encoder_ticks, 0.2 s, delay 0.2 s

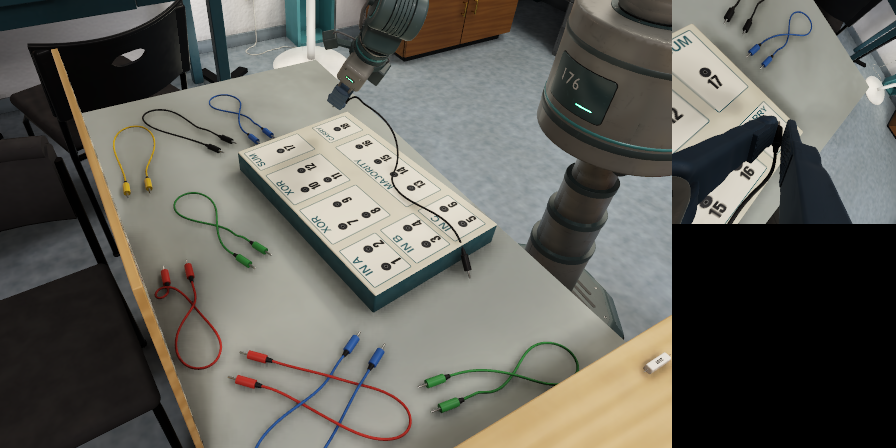R joints 6 54 106 -78 30 -67, 586 -184 883, 15 -51 -85, -75 -62 24, 10. Torso joints 298. Base. Camera 941 641 1402, -28 -66 -70, -93 37 3
2120,2659,3251,1165,2389,1286,10,298,0,0,2048

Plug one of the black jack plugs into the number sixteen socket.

2155,2664,3153,1713,2424,768,0,298,0,0,2048
